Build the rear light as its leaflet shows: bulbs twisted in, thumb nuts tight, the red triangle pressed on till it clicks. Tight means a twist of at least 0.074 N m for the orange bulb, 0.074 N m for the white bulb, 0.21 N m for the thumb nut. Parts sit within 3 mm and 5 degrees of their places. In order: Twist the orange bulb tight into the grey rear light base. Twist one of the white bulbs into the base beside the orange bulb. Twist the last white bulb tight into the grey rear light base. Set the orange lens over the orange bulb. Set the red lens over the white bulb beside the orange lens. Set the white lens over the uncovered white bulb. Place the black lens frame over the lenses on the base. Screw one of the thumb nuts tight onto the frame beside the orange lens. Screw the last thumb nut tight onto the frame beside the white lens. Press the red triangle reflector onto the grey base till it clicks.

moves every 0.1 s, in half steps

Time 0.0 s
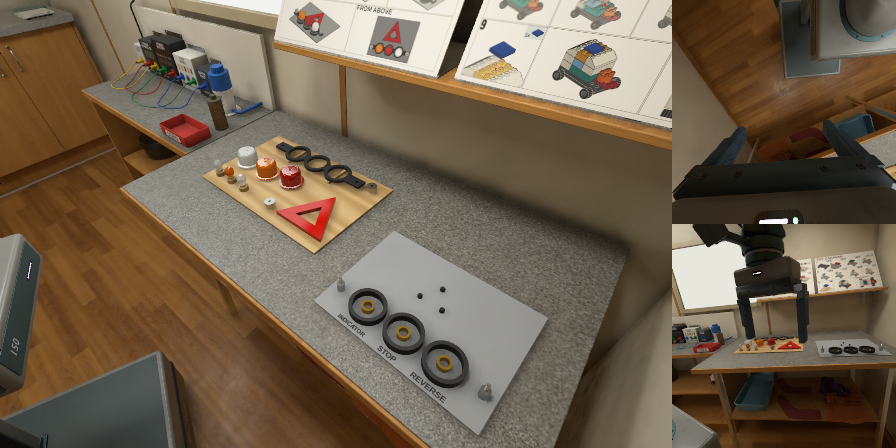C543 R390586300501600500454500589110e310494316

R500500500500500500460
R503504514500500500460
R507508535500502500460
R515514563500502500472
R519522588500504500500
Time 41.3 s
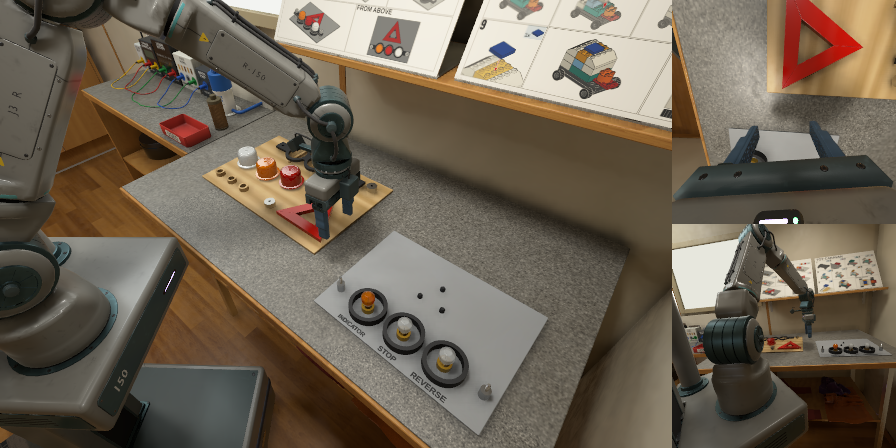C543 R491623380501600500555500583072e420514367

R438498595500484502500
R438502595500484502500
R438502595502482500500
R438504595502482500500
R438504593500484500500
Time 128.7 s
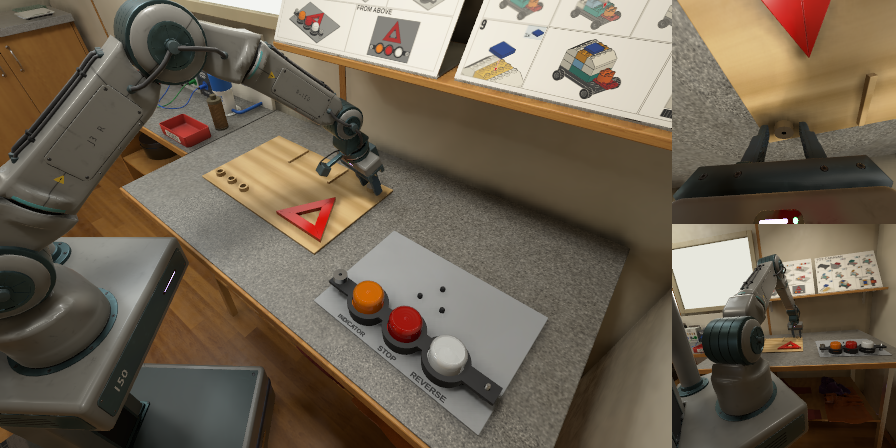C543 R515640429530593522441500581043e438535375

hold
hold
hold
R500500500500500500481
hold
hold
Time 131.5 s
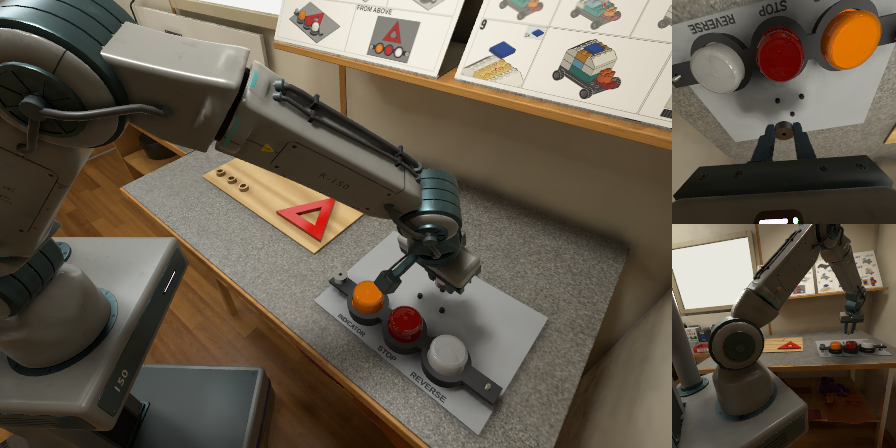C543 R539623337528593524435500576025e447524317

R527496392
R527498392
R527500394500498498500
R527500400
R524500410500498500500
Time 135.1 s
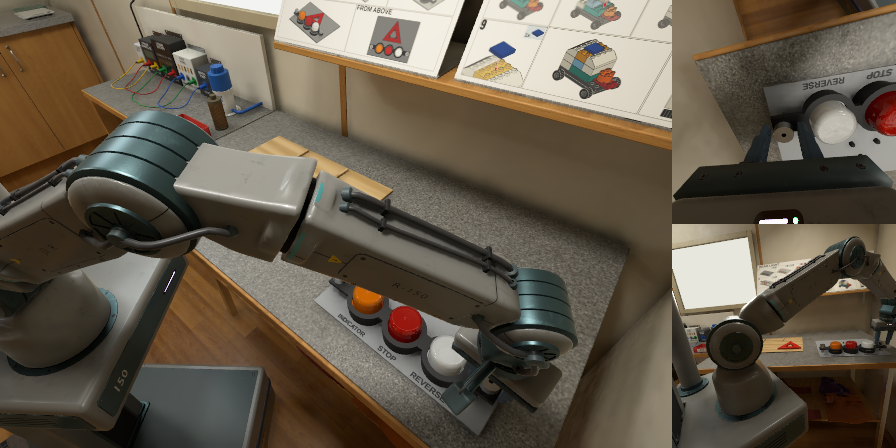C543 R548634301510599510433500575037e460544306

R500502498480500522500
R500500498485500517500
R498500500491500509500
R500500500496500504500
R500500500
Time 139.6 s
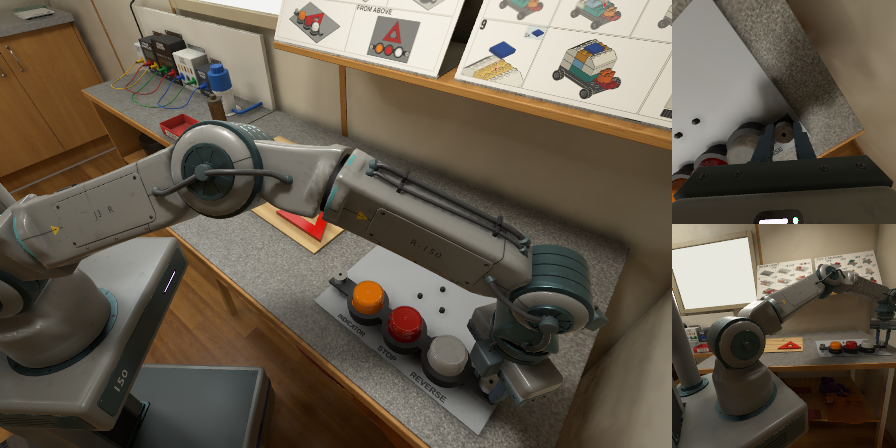C543 R548634301500600501528501404025e467556328

R500502498500494500500
R498502498500482500500
R498502500500444500500
R500500500500406500500
R500500498500388500500
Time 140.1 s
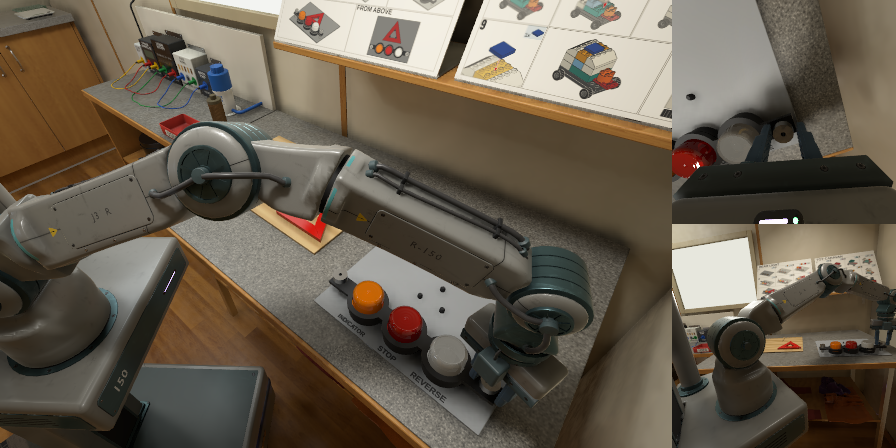C543 R548634301500600500561500421035e467555327

R500500500500384500500
R500500500500384500500
R500500502502384500500
R500500500502384500500
R500500500500384500500
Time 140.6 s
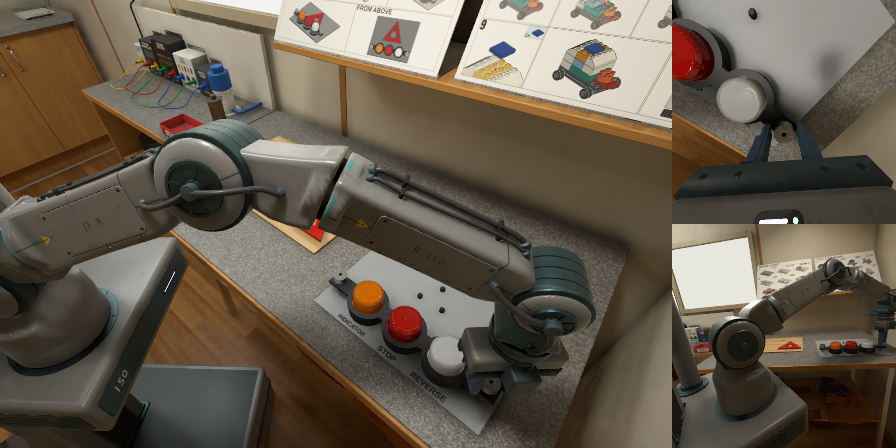C543 R548635301500600500600500503035e466553322

R500500500500384500500
R500500502500384500500
R500500500502384500500
R498500500502382500500
R500500498500384500500
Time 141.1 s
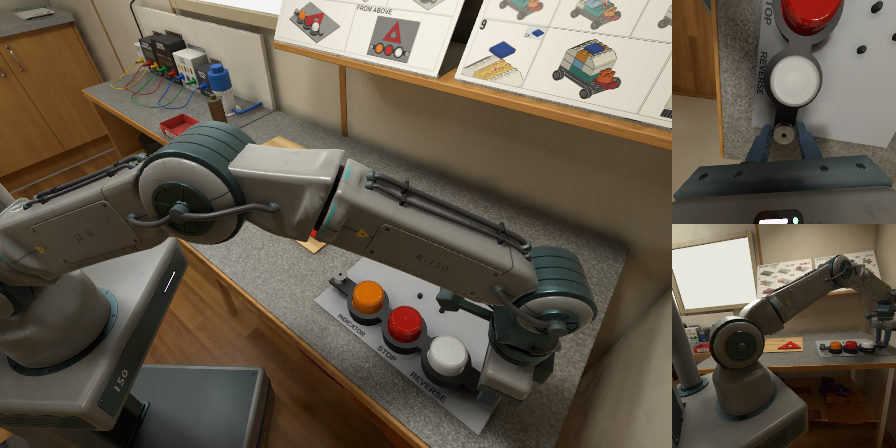C543 R548635301500600501548499588035e465552316

R500498500500384500500
R500500500500384500500
R500500500500384500500
R500500500500384500500
R500500502500384500500
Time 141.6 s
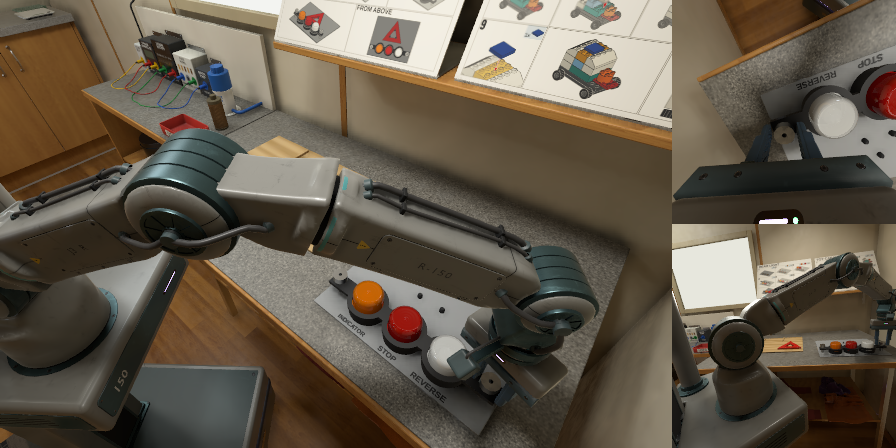C543 R548634301500600500439500579035e464551311

R500500500502384500500
R500500500502384500500
R500500500500384500500
R500500500500384500500
R500500500500384500500
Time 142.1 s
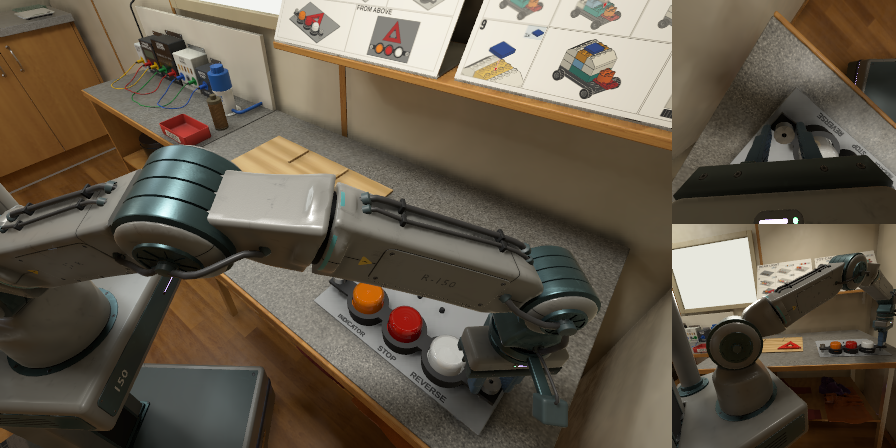C543 R548635301500600500400500497035e464552306

R500500500500384500500
R500500502500382500500
R500500500502390500500
R500500498502430500500
hold
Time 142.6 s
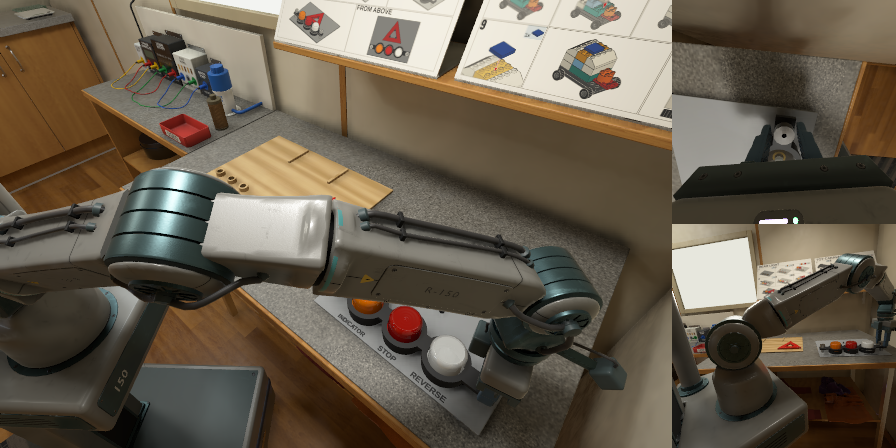C543 R548635301500600500451500413035e463554301

hold
R500500502500500500500
R500500500500500500488
R500500500500506500500
R500500500500518500500
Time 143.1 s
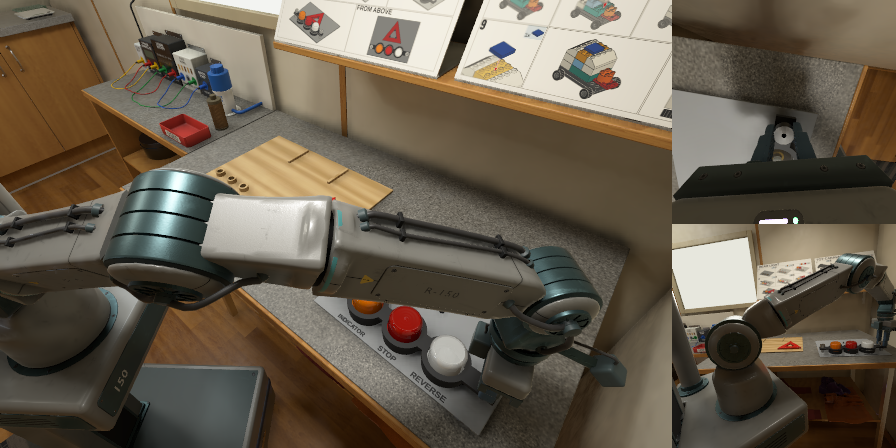C543 R548635301500600500451500413025e463554301

R500500500500556500497
R500500500498594500500
R500500500498612500500
R500500500498614500500
R500500500498616500500
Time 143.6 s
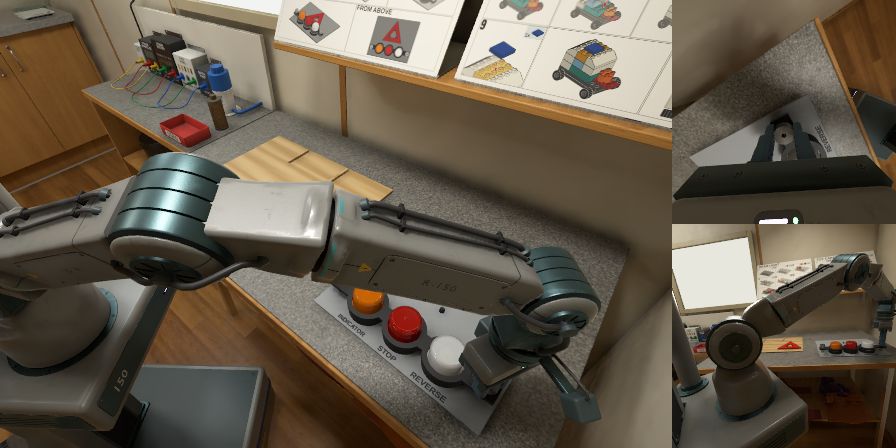C543 R548635301500600501408501462025e463553305

R500500500498618500500
R500500500500616500500
R500500500500616500500
R500500500498616502500
R500500500498616502500
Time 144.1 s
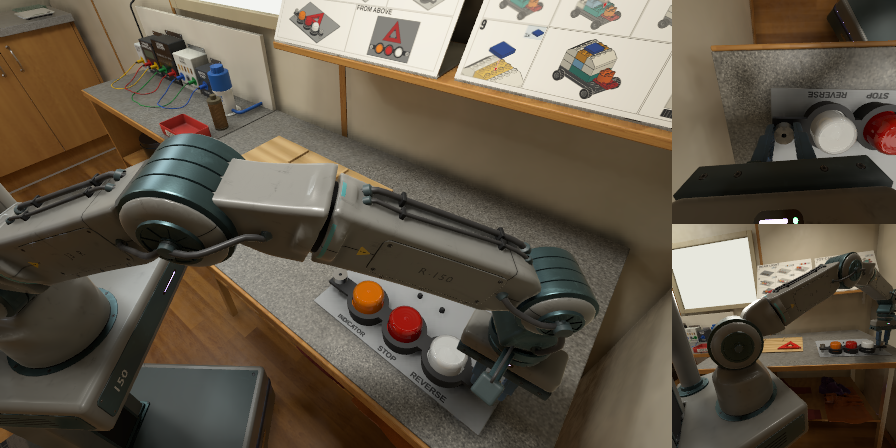C543 R548635301500600500428500569025e464552310

R500500500500616500500
R500498500500616500500
R500498498498618500500
R500498498498618500500
R500498498498616500500
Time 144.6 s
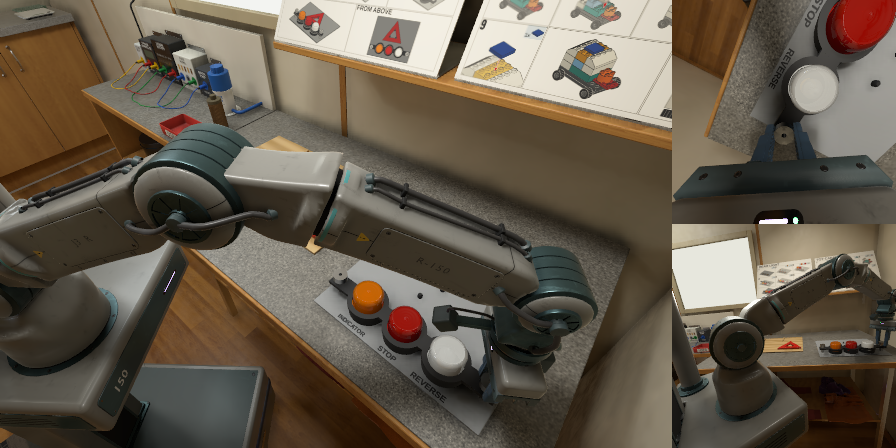C543 R548635301500600501524499597025e465552315

R500498498498616500500
R500498498498616500500
R500498498498616500500
R500498498498616500500
R500498498498616500500
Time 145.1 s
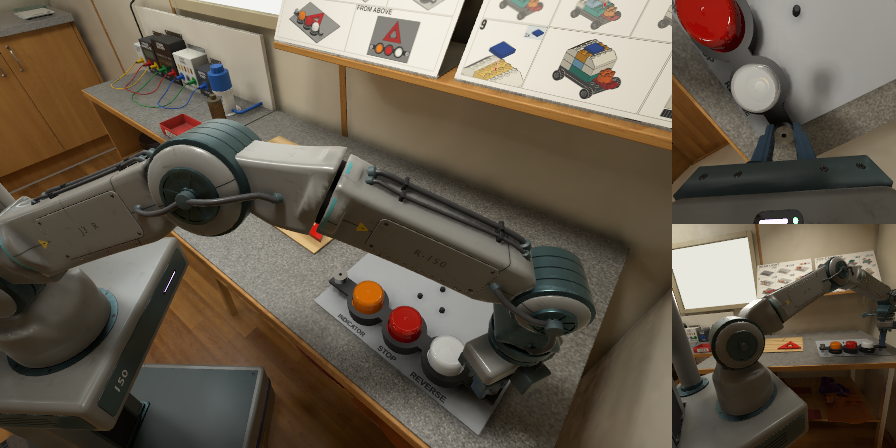C543 R548635301500600501596499528025e466552321

R500498498498616500500
R498498498498616502500
R498498498498618502500e506512527
R498498498498618500500
R498498498498616500500
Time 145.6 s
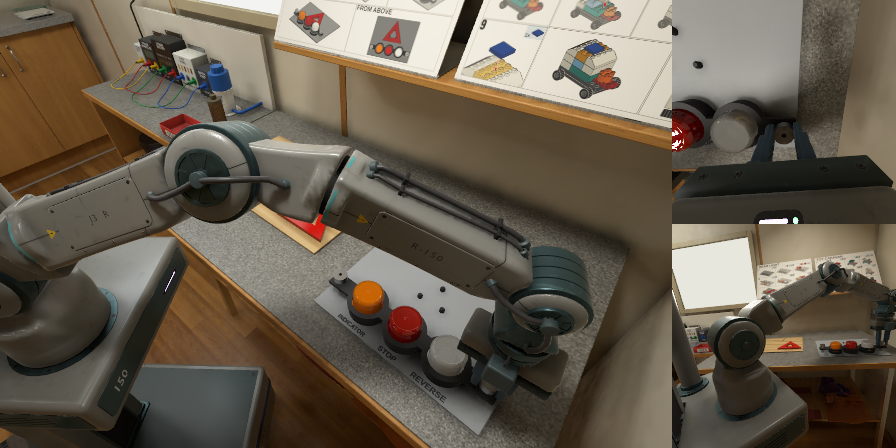C543 R548635301501600501572500431025e467554327

R498498498498608500500
R498498498498570502500
hold
R498498498500504500500
hold
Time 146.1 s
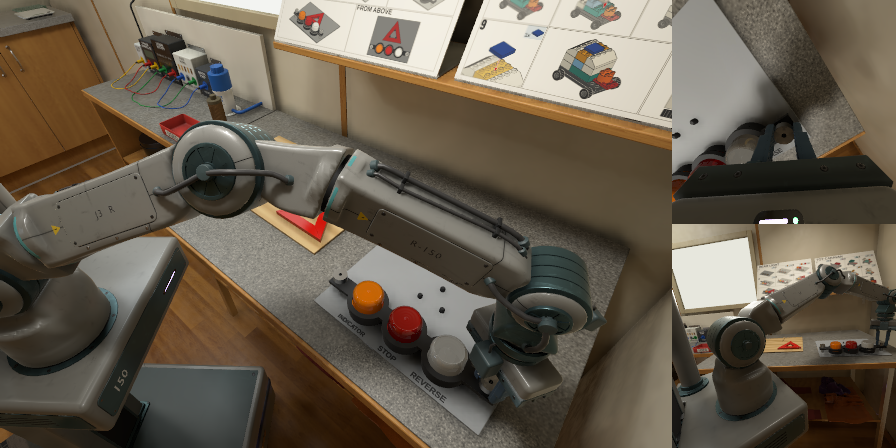C543 R548635301500600501528500404025e467556329

hold
R498498498500494500510
R498498498500482500500
R498498498500444500500
R500500500500406502500
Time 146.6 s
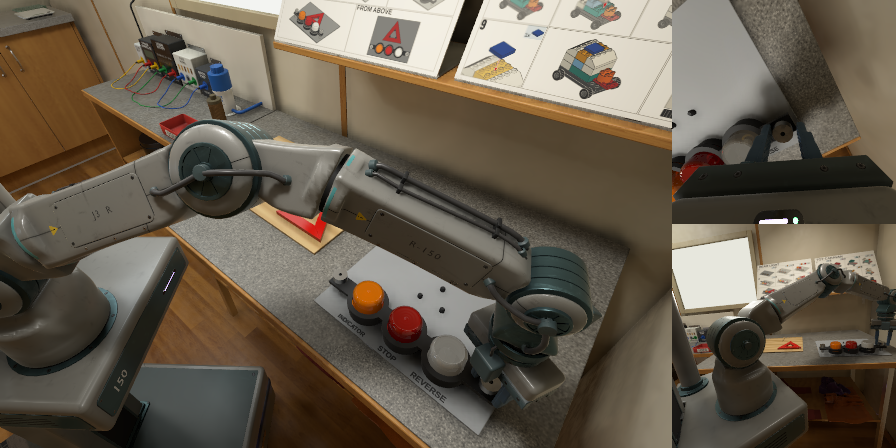C543 R548634301501600500545500411035e467555328

R500500500500388500500
R500500502500384500500
R500500500500384500500
R500500500502384500500
R500500500502384500500
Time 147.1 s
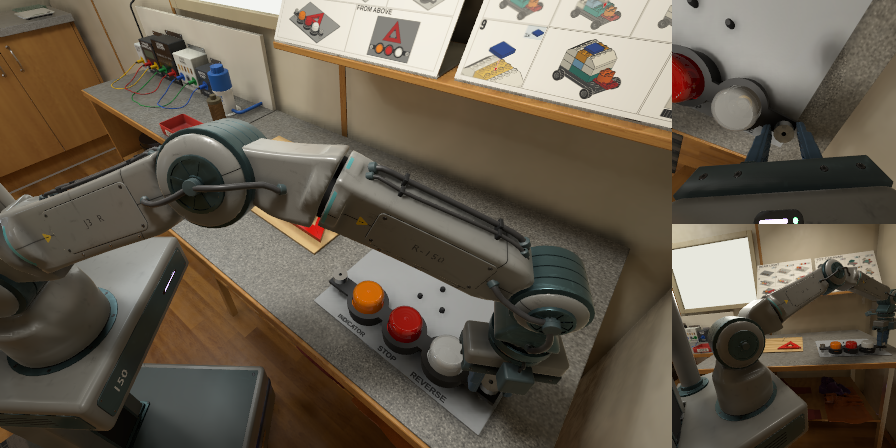C543 R548635301500600500600500492035e466553323

R500500500500384500500
R500500500500384500500
R500500502500384502500
R500500500500384500500
R500500500502382500500
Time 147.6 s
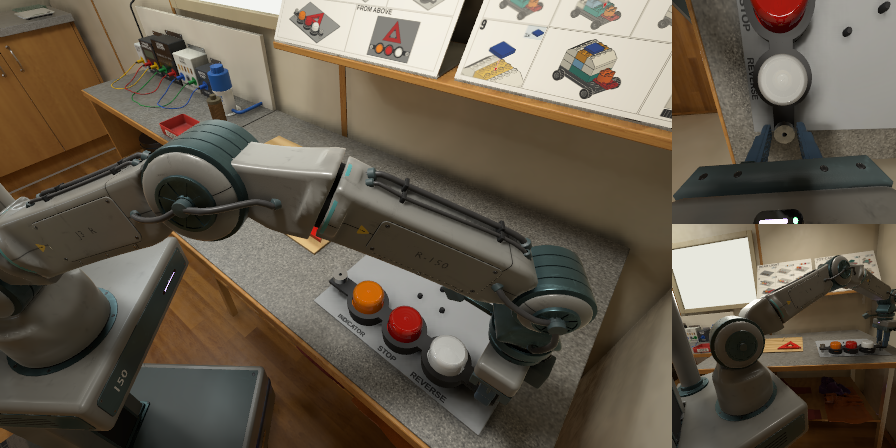C543 R548635301500600500557500582035e465552318

R500498500502384500500
R500500500500384500500
R500500500500384500500
R500500500500384500500
R500500500500384500500
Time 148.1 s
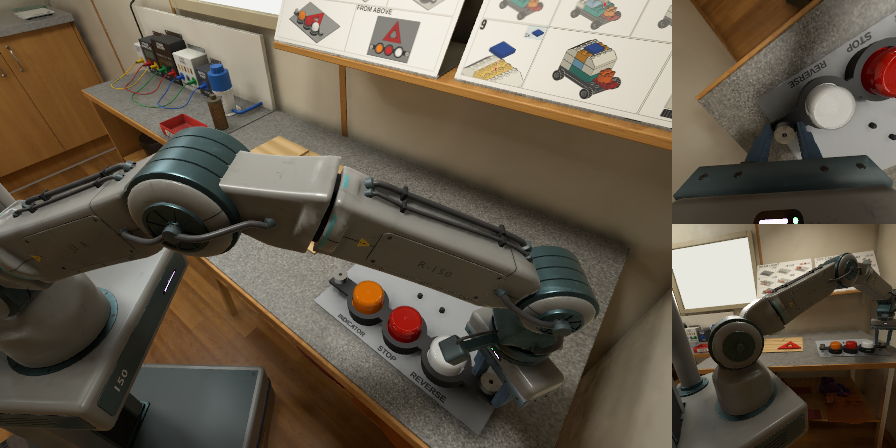C543 R548635301500600500457500590035e464551312

R500500502502384500500
R500500500502384500500
R500500500500384500500
R500500500500384500500
R498500500500384500500
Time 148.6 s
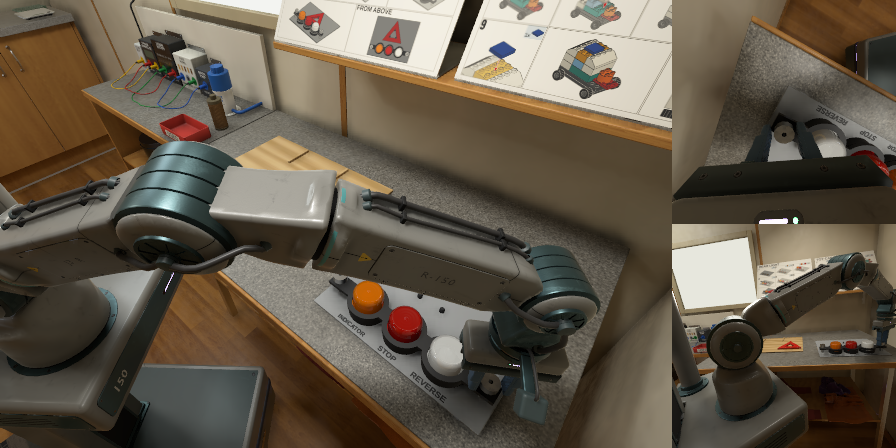C543 R548634301500600500400500508035e464552307

R500500500500384500500
R500498500500384500500
R500500502502382500500
R500502500502390500500
R500500500500430500500
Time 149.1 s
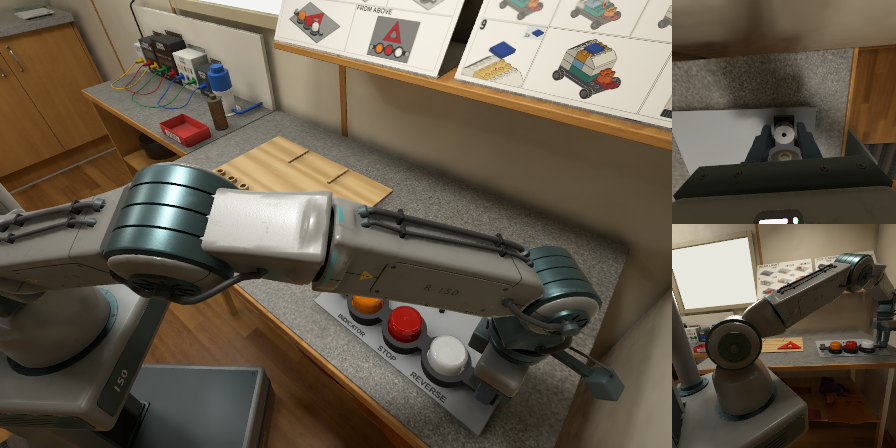C543 R548635301500600500442500418035e463554301

R500498500500474500500
hold
hold
R500500500500506500488
R500500500500518500500
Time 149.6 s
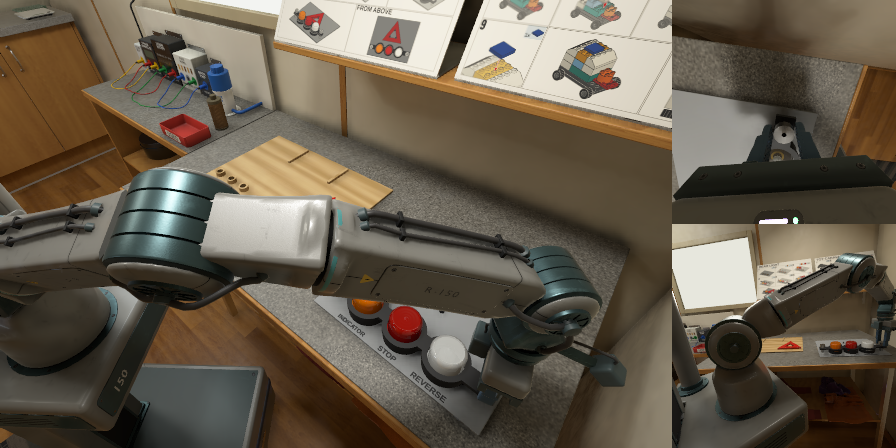C543 R548635301500600500451500413026e463554301

R500500500500556500500
R500500500498592500497
R500500500498612500500
R500500500498616500500
R500500500500616500500
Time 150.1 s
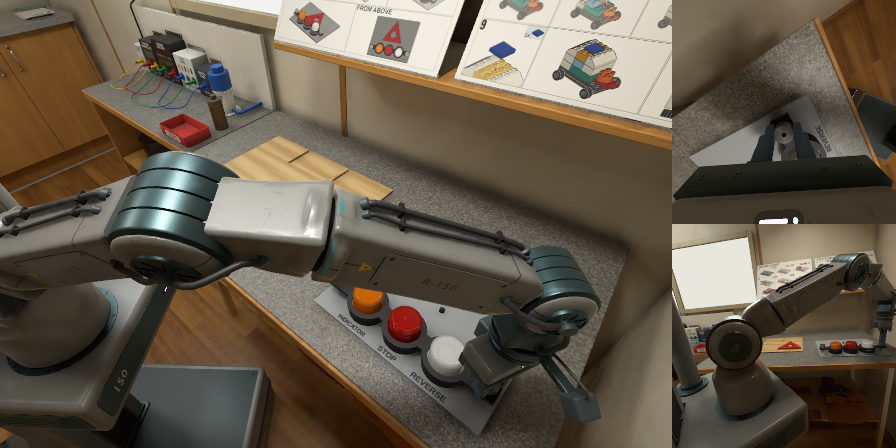C543 R548635301500600500404500472025e463552305

R500500500500616500500
R500500500498618500500
R500500498498618500500
R500500498500616500500
R500500498500616500500
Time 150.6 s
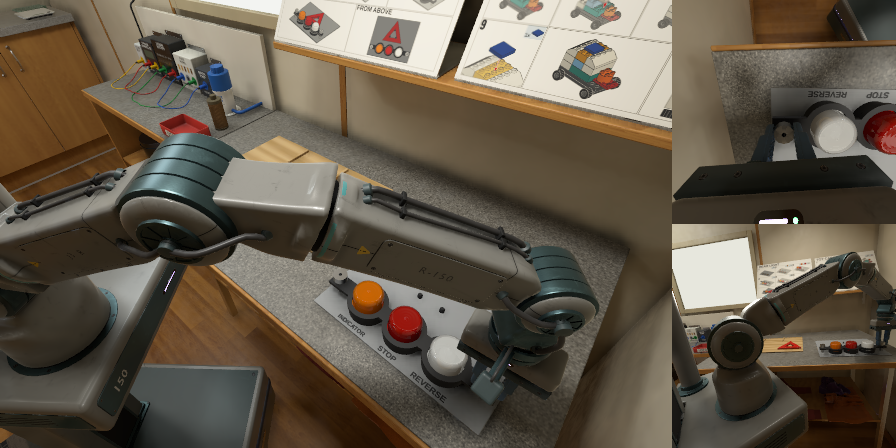C543 R548635301501600500421500561025e464551310

R500500498498616502500
R500500500498616502500
R500500500500616500500
R500500498500616500500
R498500498498616500500
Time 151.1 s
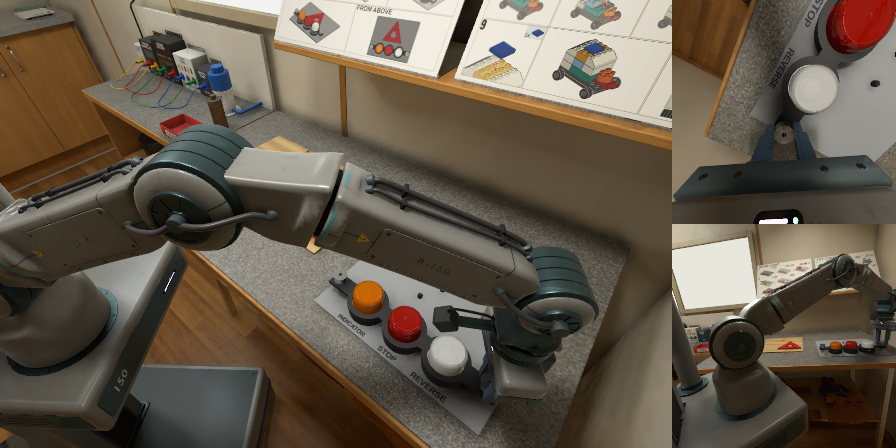C543 R548635301500600501523499597025e465552315

R498498498498616500500
R498498498498618500500e506504529
R498498498498618500500
R498498498498616500500
R498498498498616502500
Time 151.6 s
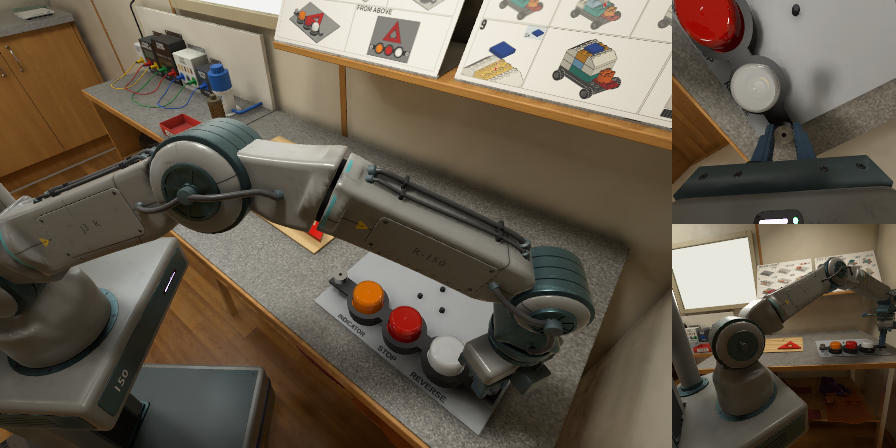C543 R548635301501600501596499528025e466552322

R500498498498616502500
R500498498498616500500
R500498498498616500500
R500498498498616500500
R500498498498616500500
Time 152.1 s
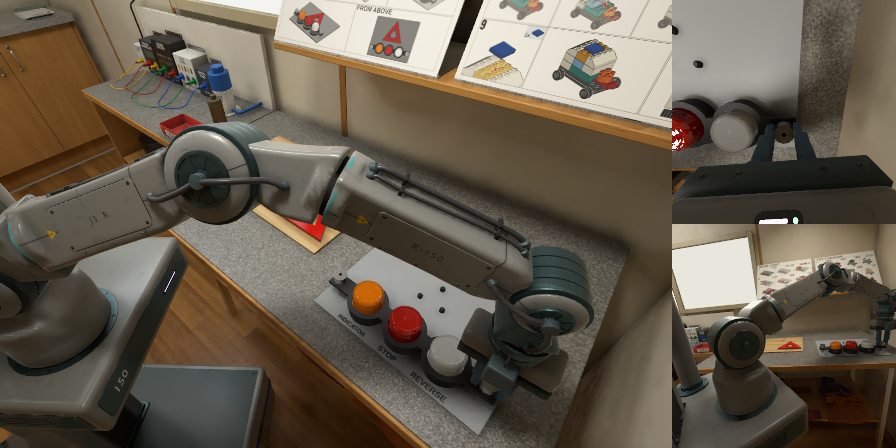C543 R548635301500600501573500431025e467555326

R500498498498610500500
R500498498498570500500
R500498498498528500500
hold
hold
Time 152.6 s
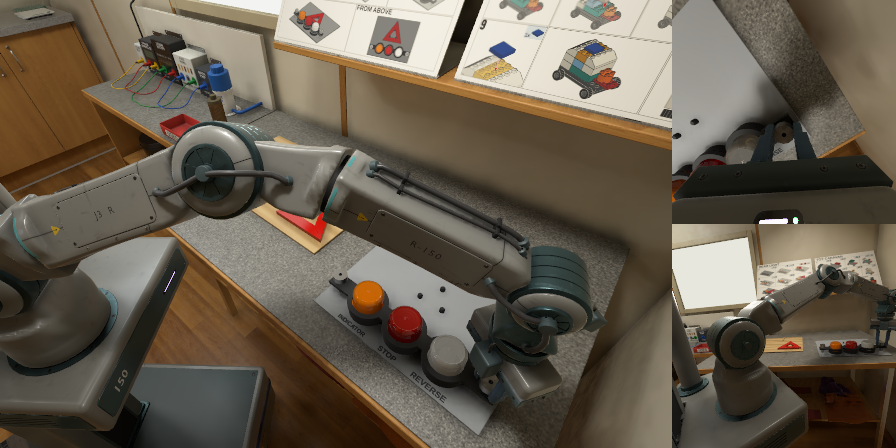C543 R548635301500600501528501404025e467556328

R500498498500492500510
R500498498500480500500
R498498498500444500500
R498500500500406500500
R500500500500388500500
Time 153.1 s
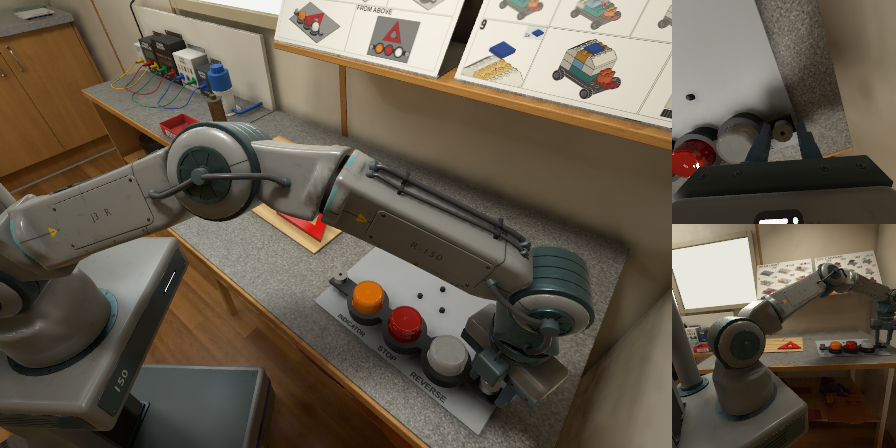C543 R548634301500600500561500421035e467554326

R500502500500384500500
R500500502500384500500
R500500502500384500500
R500500500502384500500
R500500500502384502500
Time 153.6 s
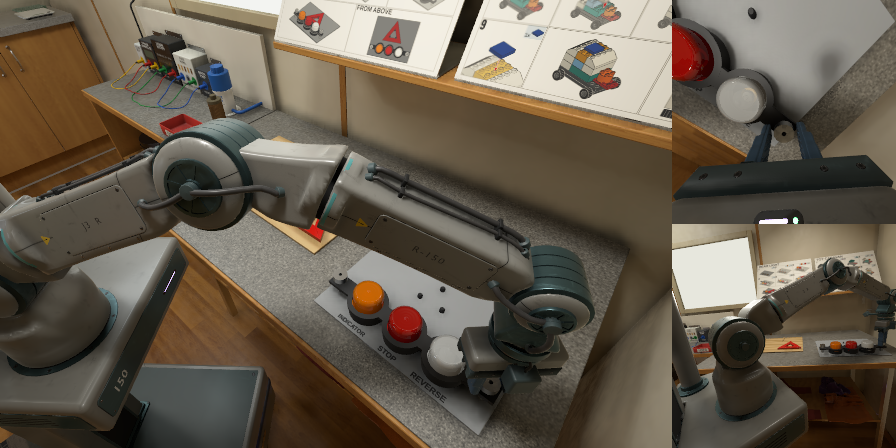C543 R548635301500600500599500513035e466553322

R500500500500384500500
R500500502500382500500
R498500500500382500500
R500500498502384500500
R500500500502384500500
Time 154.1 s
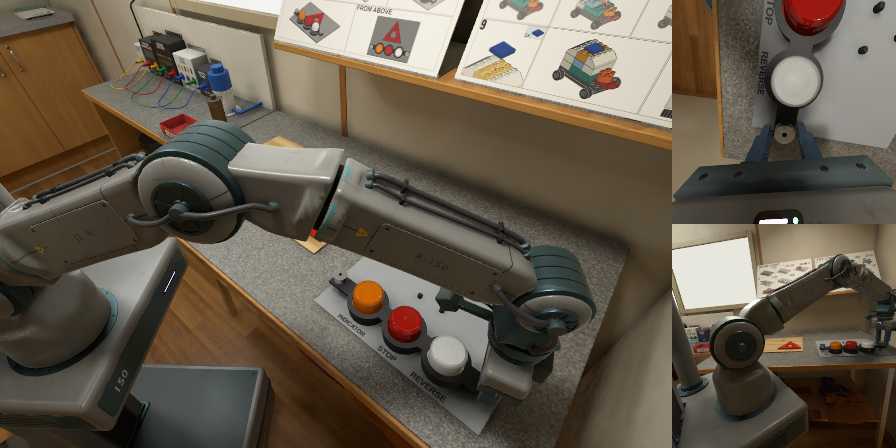C543 R548635301500600500538500593035e465551316

R500500500500384500500
R500498500500384500500
R500498500500384500500e499500488
R500500500500384500500
R500500502500384500500
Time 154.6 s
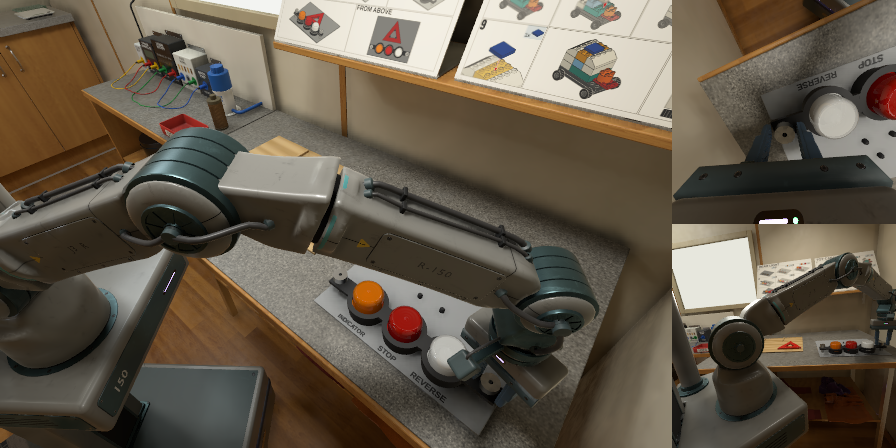C543 R548634301500600500439500579035e464551312

R500500500502384500500
R500502500502384500500
R500500500500384500500
R500498500500384500500
R500500500500384500500
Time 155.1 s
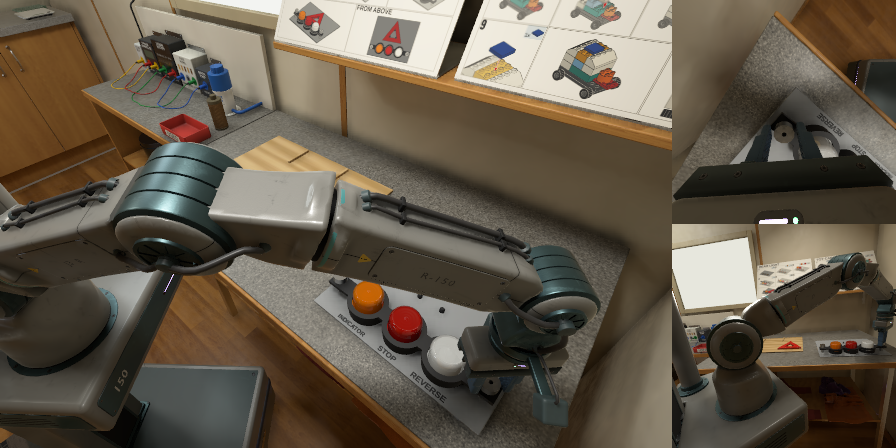C543 R548634301500600500401500487035e464552306

R500502500500384500500
R500500500500384500500
R500500500502392500500
R500500500502430500500
R500500500500472500500
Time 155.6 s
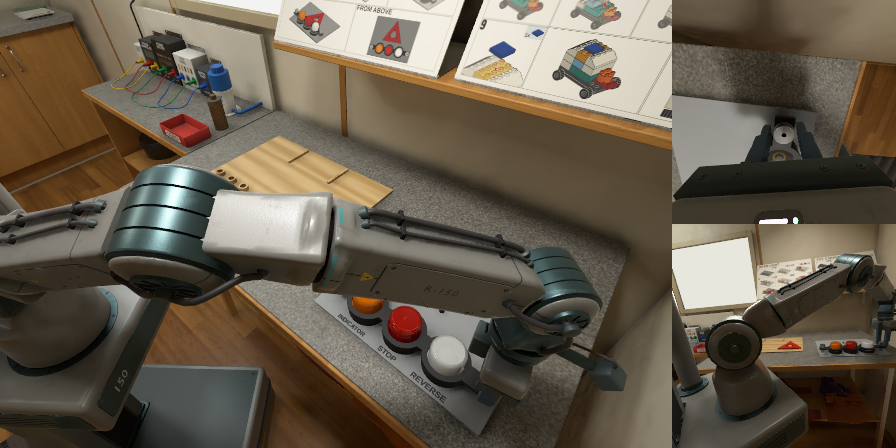C543 R548635301500600501450500413035e463554302

hold
hold
R500498500500506500488
R500498500500520500500
R500500500500556500500
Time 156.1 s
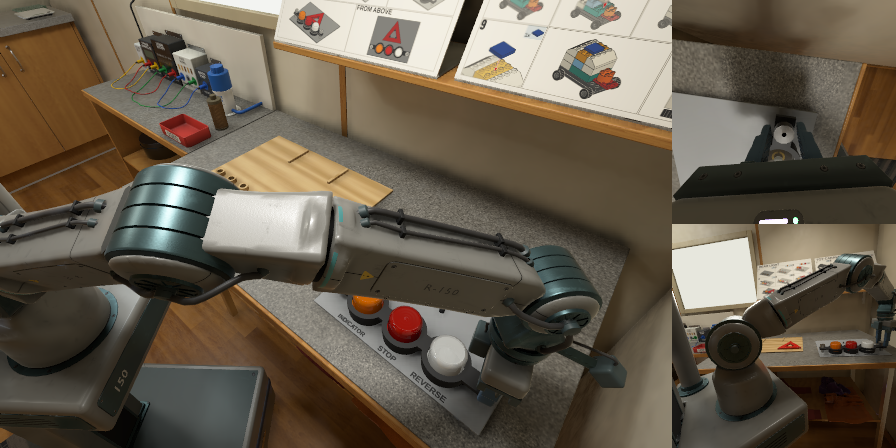C543 R548634301500600500447500415035e463554302

R500500500500592500500
R500500502500612500500
R500500500498616500500
R500500500498616500494
R498500500498616500500
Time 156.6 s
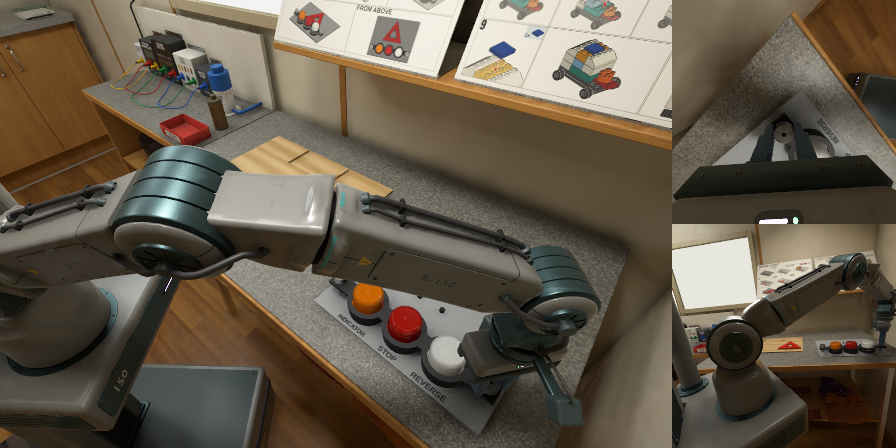C543 R548634301500600500400500493027e464552306

R498500500500616500500
R498500500500616500500
R500500500500616500500
R500500500498616502500
R500500498498616502500
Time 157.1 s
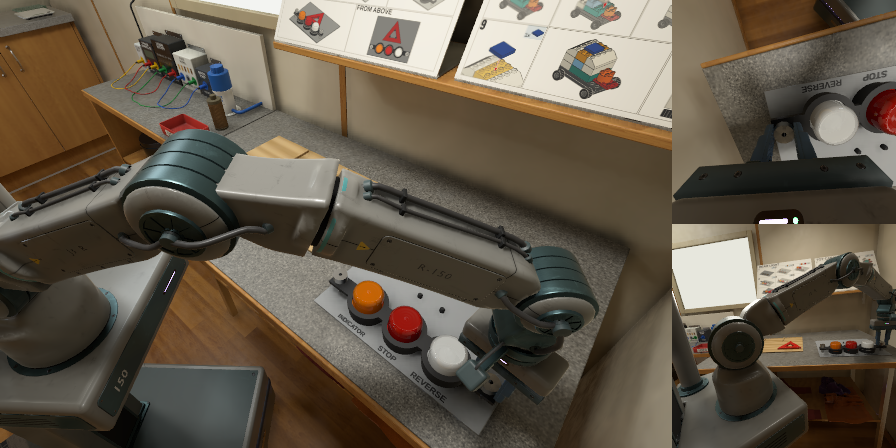C543 R548635301501600501435500576027e464551312

R500500498500616500500
R500500498500618500500
R500500498498618500500
R500500498498616500500
R500500498498616500500
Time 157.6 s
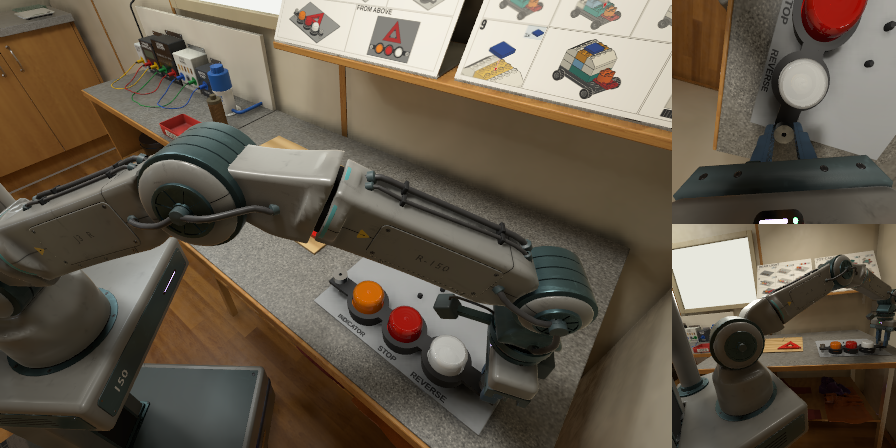C543 R548635301500600501534499594027e465552317

R500500498498616500500
R498500498498616500500
R498500498498616500500
R498498498498616502500
R498498498498616502500
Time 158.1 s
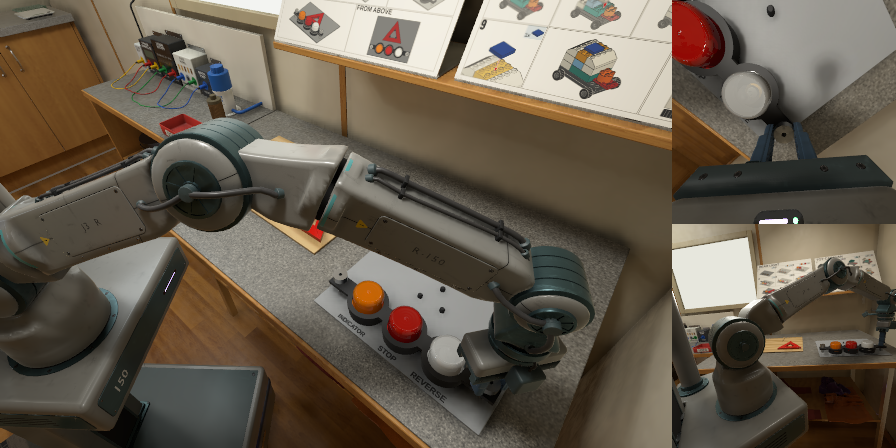C543 R548635301501600501598499518027e466553322

R498498498498616502500
R498498498498618502500
R498498498498618500500
R498498496498616500500
R498498496498608500500
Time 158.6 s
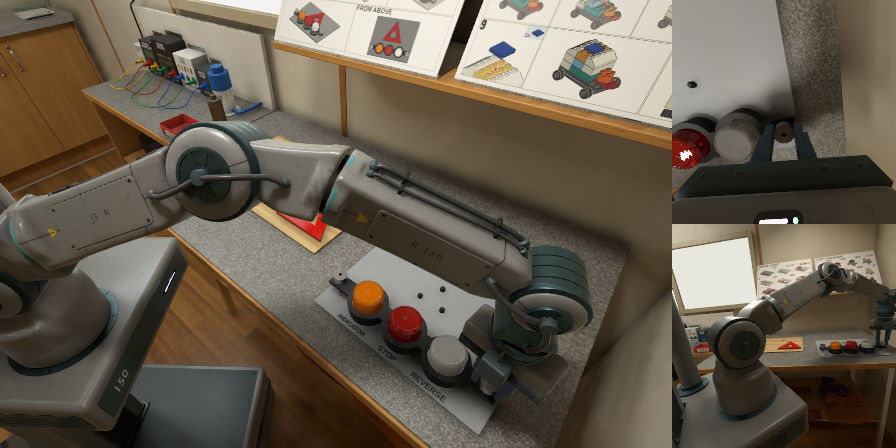C543 R548635301501600501556500417027e467555327

R498498496500570500500
R498498498500528500500
hold
hold
R498498496500494502510
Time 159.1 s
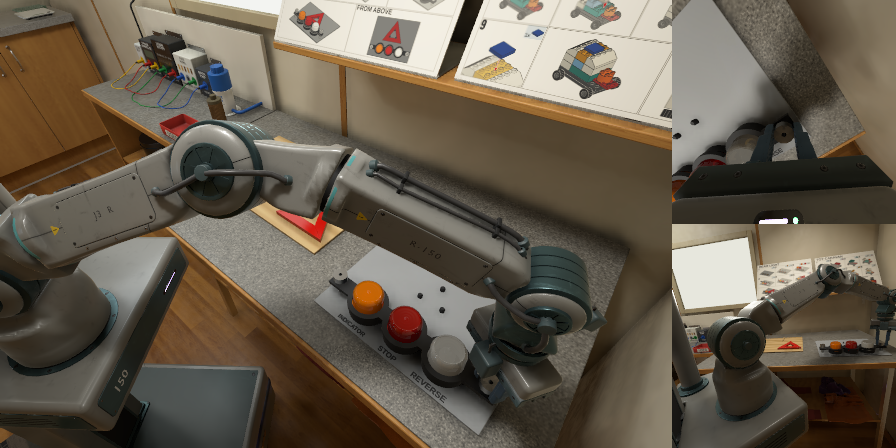C543 R548635301501600501528500404027e467555328

R498498496500480502508
R500500500500444500500
R500500502500406500500
R500500502500388500500
R500500500500384500500
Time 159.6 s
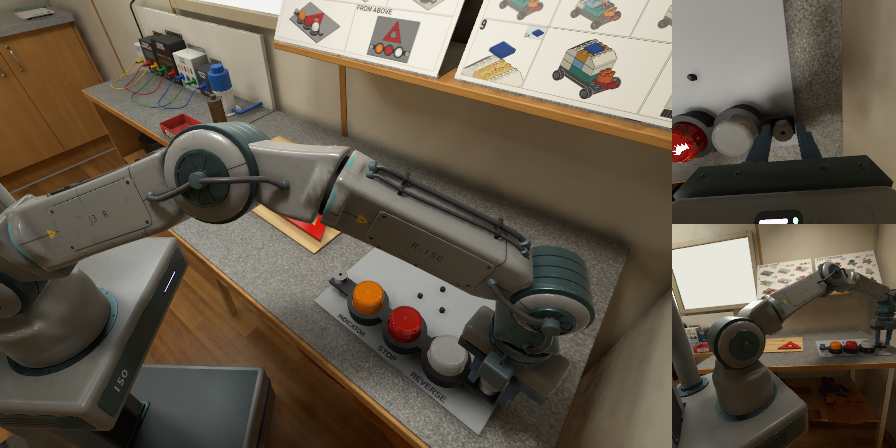C543 R548635301500600500576500435035e467554325

R500500500502384500500
R500500500502384500500
R500500500500384500500
R500500502500382500500
R498500502502382500500e497496488
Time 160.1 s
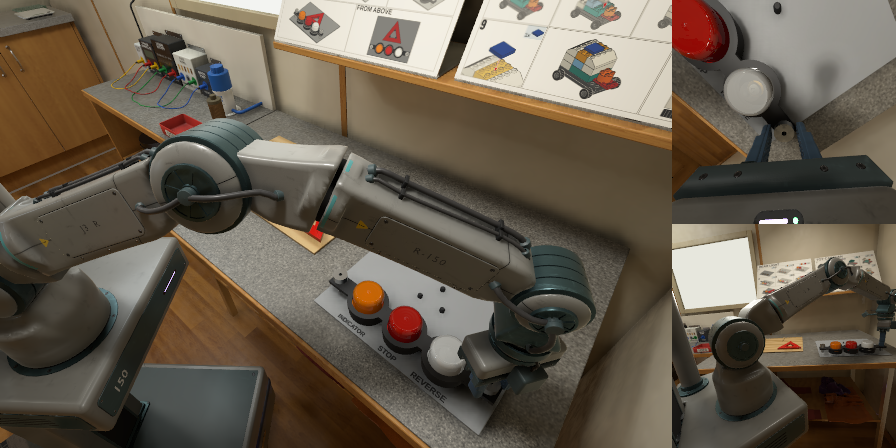C543 R548635301500600500594500534035e466552321

R500500500502384500500
R500500500500384500500
R500498498500384500500
R500500500500384500500
R500500500500384500500
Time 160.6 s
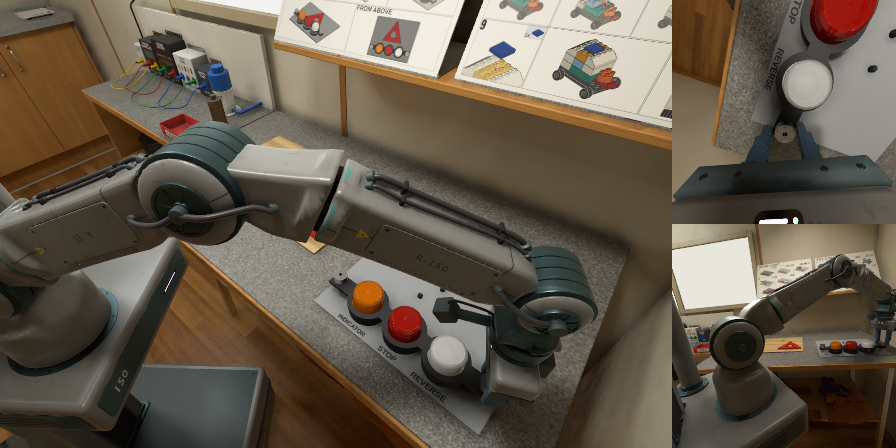C543 R548635301500600500518500598035e465552316

R500500502500384500500
R500500500500384500500
R500500500502384500500
R500500500502384502500
R500500500500384500500
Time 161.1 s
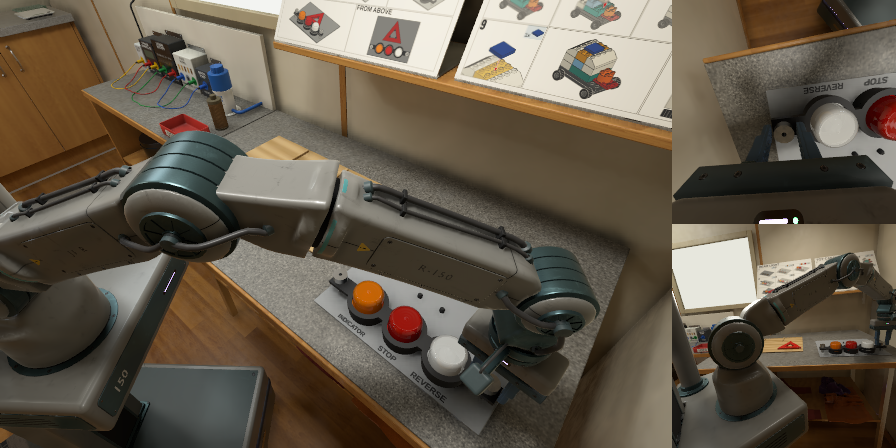C543 R548635301500600501431500572035e464552310

R500500500500384500500
R498498500500384500500
R500500500502384500500
R500500500502384500500
R500500500500384500500
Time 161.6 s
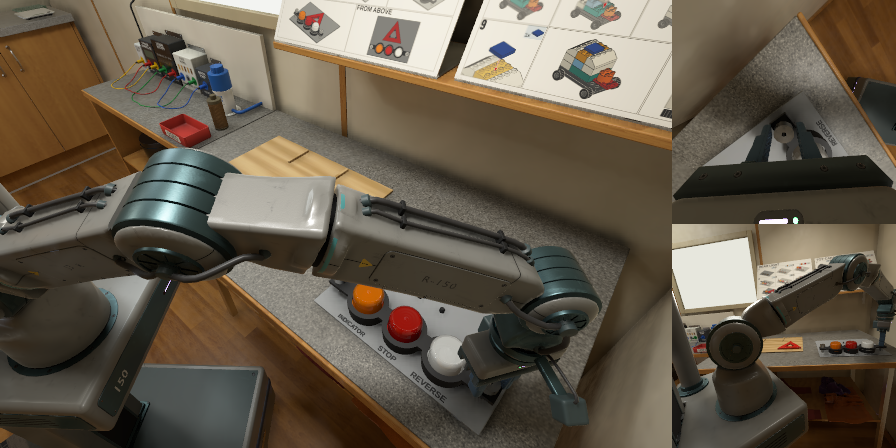C543 R548635301500600501406500467035e464553305

R500500500500384498500
R500500502502390500500
R500500500500430500500
R500500500500474500500
R500498500500496500500
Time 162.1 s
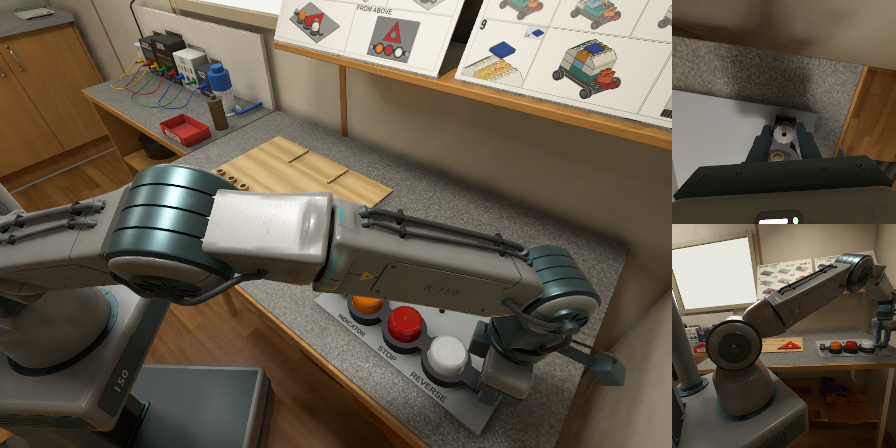C543 R548635301500600500452500412035e463554302

hold
hold
R500500500500506500488
R500500500500518500500
R500500500500554500500
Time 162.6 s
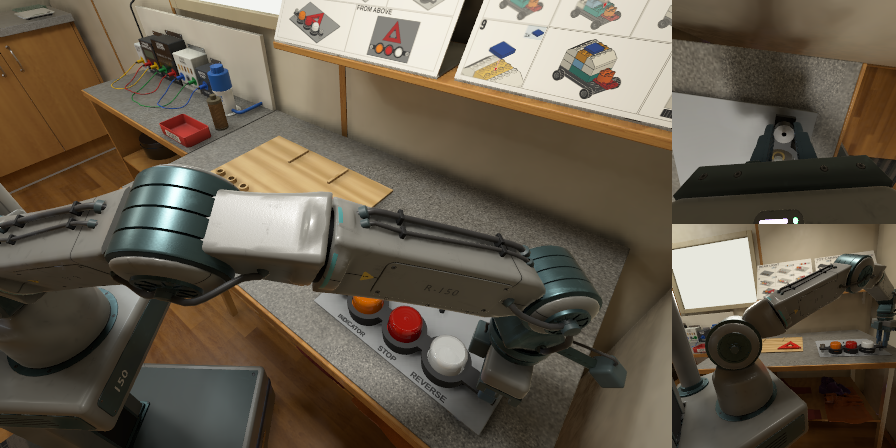C543 R548635301500600500448500415027e463554302

R500500500500588500500
R500500500498606500500
R500500500498610500494
R500500500498610500500
R500500500500610500500
